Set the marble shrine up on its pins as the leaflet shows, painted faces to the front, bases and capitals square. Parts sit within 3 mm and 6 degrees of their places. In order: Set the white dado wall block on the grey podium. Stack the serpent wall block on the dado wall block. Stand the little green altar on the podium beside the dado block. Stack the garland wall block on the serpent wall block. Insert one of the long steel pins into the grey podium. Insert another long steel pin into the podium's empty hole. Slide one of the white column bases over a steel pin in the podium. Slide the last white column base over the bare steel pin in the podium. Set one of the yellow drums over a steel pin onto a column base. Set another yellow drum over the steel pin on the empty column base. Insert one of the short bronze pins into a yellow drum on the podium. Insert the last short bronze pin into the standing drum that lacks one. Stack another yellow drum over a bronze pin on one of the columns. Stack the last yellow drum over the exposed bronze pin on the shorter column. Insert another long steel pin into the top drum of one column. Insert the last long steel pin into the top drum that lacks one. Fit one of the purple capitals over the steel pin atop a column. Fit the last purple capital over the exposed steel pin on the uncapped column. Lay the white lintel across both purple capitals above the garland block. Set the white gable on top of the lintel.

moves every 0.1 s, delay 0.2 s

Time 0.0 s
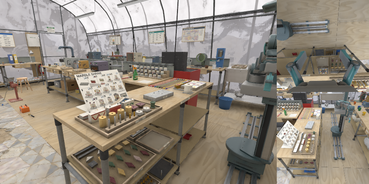C516 R668550435500600500434500425096e682499454

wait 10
B500503500
B500509500
B500515500
B499521500
B499527500
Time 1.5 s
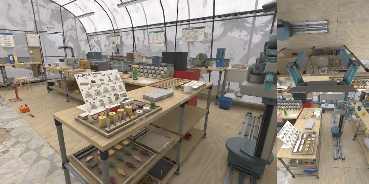C516 R666550433500600500434500425096e681499453

B500532500
B500537500
B499543500
B499548500
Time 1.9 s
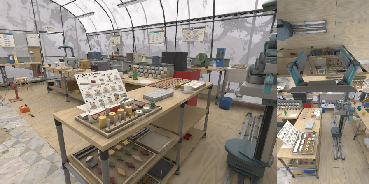C516 R658550424500600500434500425096e674499445

B499552500
B499555500
B499559500
B499563500
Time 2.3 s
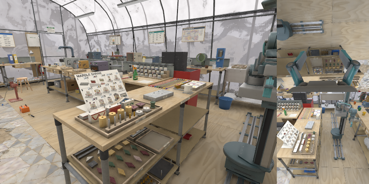C516 R645550408500600500434500425096e661499429

B499566500
B499569500
B499571500
B499572501
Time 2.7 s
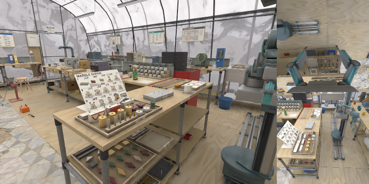C516 R627550386500600500434500425096e644499409

B498573501
B498574500
B499575500
B499575500
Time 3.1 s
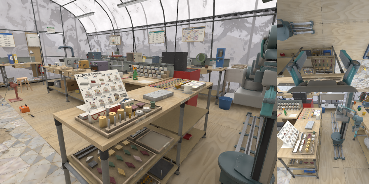C516 R608550362500600500434500424096e624499385

B499574500
B499573500
B499571500
B499569500
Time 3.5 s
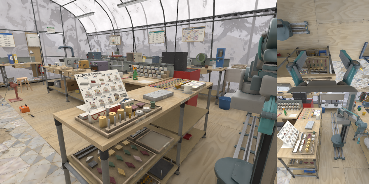C516 R584550334500600500434500424096e598499354

B499566500
B499563500
B499560500
B499556500
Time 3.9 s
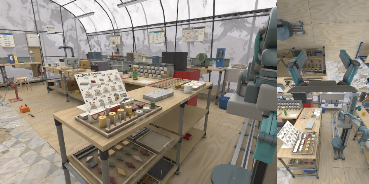C516 R565550312500600500434500424096e580499332

B499552500
B500547500
B500543500
B499538500
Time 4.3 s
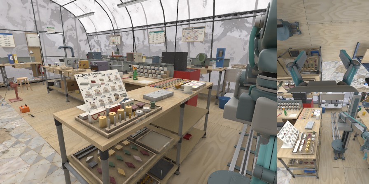C516 R552550297500600500434500424096e568499318

B499533500
B500527500
B500521500
B499515500
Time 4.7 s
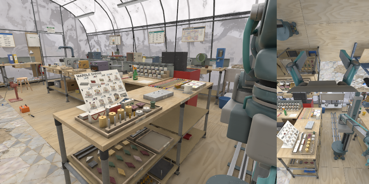C516 R542550284500600500434500424096e557499306

B500510500
hold
hold
hold
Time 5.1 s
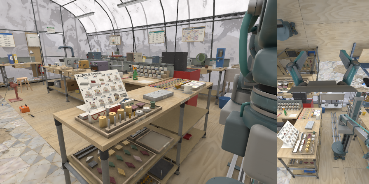C516 R538550280500600500435500424096e553499300

hold
hold
hold
hold
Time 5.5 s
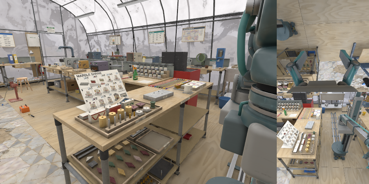C516 R538550280500600500434500424096e553499300

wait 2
R497501508
R494502519
R487504536500502500500
R482505551500503500460
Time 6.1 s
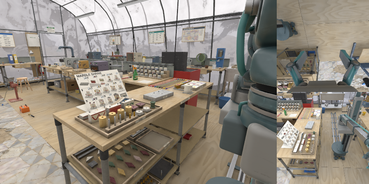C516 R538550281500600500435500424096e552499300

R478506562500506500460
R476506567500509500460
R476506569500512500500
R476507570500515500460
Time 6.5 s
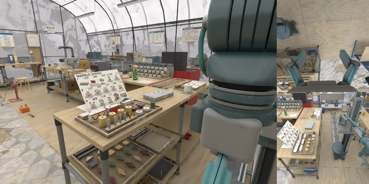C516 R532552297500600500432500427094e547501318

R475507570500516500466
R475507570501517500500
R475507570501518500500
R476507570501518500500
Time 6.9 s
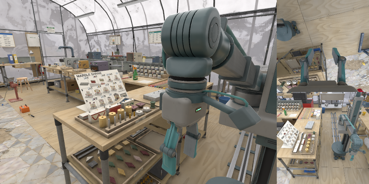C516 R525554316500600499422500437050e542503334

R476507570500518500500
R476507570500518500500
R475507570500518500500
R475507570501518500500
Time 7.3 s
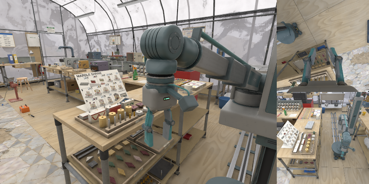C516 R517556338500600500412500453044e536505354

R475507570501518500500
R475507570501518500500
R475507570500517500500
R475507569500517501500
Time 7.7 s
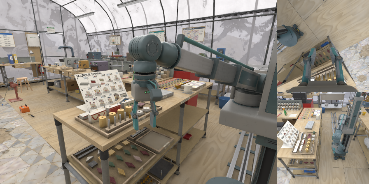C516 R508558363500600500403500474044e528508379

R476507569500518501500
R476507569501518500500
R476507570501518500500
R475507570501518500500
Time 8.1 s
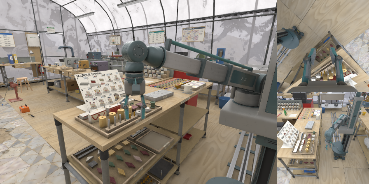C516 R501560382500600499400500491044e523509393

R475507570500518500500
R475507570500518500500
R475507570500518500500
R475507570501518500500
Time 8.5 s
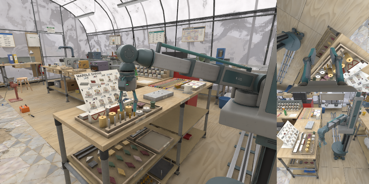C516 R492563407500600500401500513044e514512418

R476507570501517500500
R476507570501517500500
R476507570500518501500
R475506569500518501500
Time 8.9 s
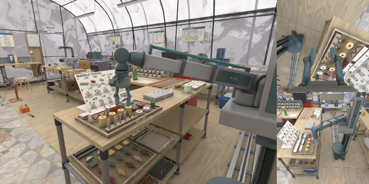C516 R485565427500600500405501530044e508513432

R475507569500518500500
R475507569501517500500
R475508570501515500500
R476508570501513500500
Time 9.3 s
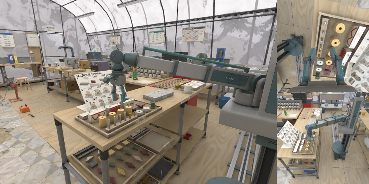C516 R476567451500600499414501550044e499515456

R476509569500510500500
R477510567500508500500
R480512558
R484513547
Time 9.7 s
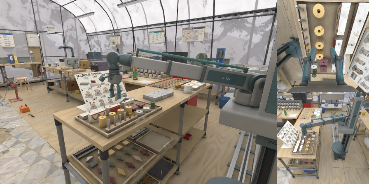C516 R469570471500600500421500561044e493517470

R489515530
R494516517
R498514506
R500511502
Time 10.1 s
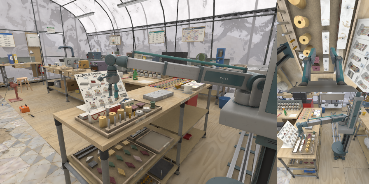C516 R463574487500600499423501564044e487520485

R500507501
hold
hold
hold
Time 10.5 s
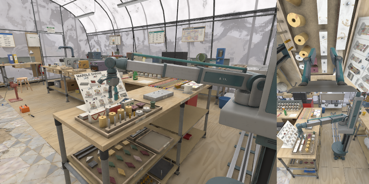C516 R462578489500600500423500564044e487524486

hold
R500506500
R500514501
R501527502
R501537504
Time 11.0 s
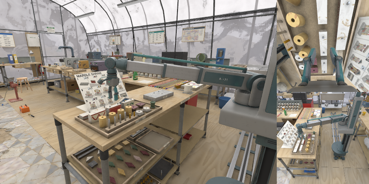C516 R462578489500600500423500564044e487524486

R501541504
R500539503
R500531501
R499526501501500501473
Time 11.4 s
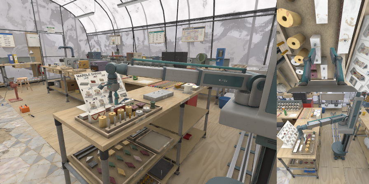C516 R462588490500600500423500564044e487533487

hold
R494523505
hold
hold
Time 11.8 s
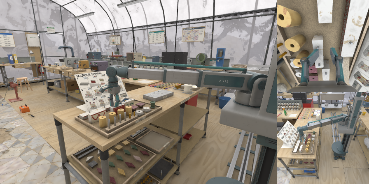C516 R464592489501600499423502564042e487537487

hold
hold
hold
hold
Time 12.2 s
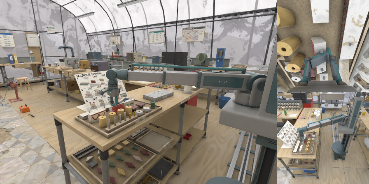C516 R462596490499600500424500564019e487540487

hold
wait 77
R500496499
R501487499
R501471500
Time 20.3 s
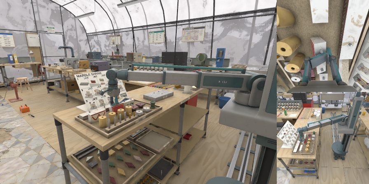C516 R462596490499600500424499564019e487540487

R503455503
R508446509500501500500
R513444516
R521456526
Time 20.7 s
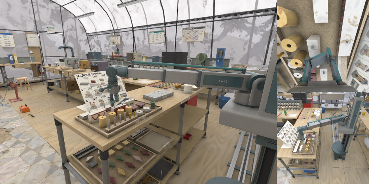C516 R463589490500600500423499564019e488534487

R528470535499501500500
R536486544
R542495551500502499500
R545501555
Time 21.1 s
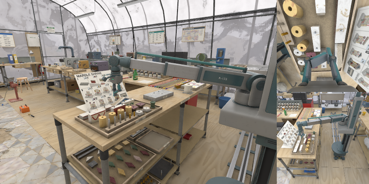C516 R468574497499600500424499565019e493521493

R546503557
R546503557500501500500
R547503557500502500500
R547503557
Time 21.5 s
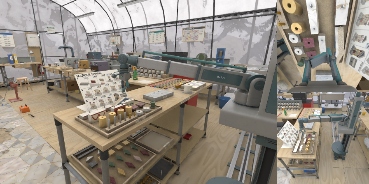C516 R481573514500600500425500566019e505520508

R547503557
R546503558501502500500
R546503558
R546503557500502500500
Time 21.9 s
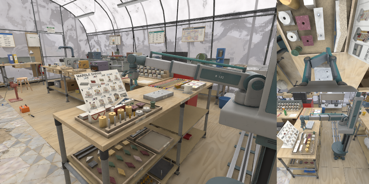C516 R496574532500600499426500567019e519521524

R547503557
R547502557500502500500
R547502557
R547503557
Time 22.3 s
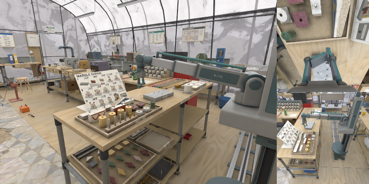C516 R512575553499600499428500569019e536522544

R547503557501501499500
R547503557501502499500
R546503557
R546504557
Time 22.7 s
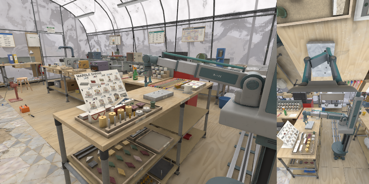C516 R525576569499600499429500570019e546523555

R544505555500501500500
R538509547
R529513536
R518516522
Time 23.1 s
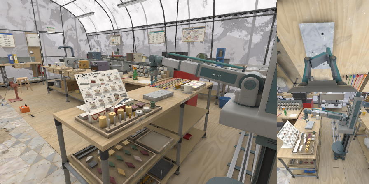C516 R540577587500600500430500571019e558524571

R509517511
R504515504
R501512501
R500508500
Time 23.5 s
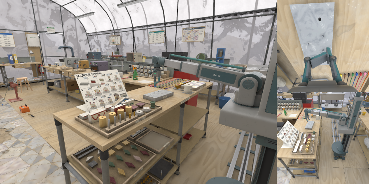C516 R547581597500600499430500571019e564528579

hold
hold
hold
hold
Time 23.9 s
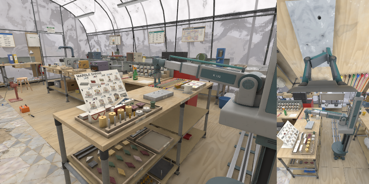C516 R547584597500600500430500571019e565530579

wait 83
R495499492500500500540
R488499483500500500540
R477498468500500500540
R467497455500499500540
R460496445500499500540
